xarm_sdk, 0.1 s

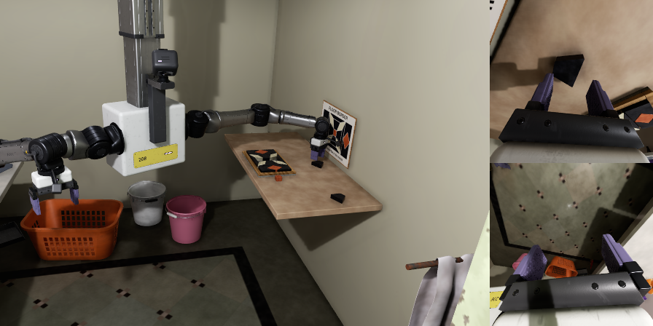R 379 -492 1047, 0 0 -100, 0 -100 0, 94. L 298 839 877, 0 -1 -100, 17 -99 1, 57. Base. Camera 1489 -775 1636, -68 62 -39, 66 75 6
right.set_servo_cartesian([378.9, -492.1, 1046.5, 179.9, 0.0, 0.1])
right.set_gripper_position(850)
left.set_servo_cartesian([298.2, 839.4, 877.1, 179.3, 0.1, 9.5])
left.set_gripper_position(516)
base.move(0.0, 0.0, 0.0)

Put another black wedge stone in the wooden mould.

right.set_servo_cartesian([378.7, -492.2, 1046.6, 179.9, 0.0, 0.1])
left.set_servo_cartesian([304.4, 850.1, 868.2, 179.9, 0.0, 3.9])
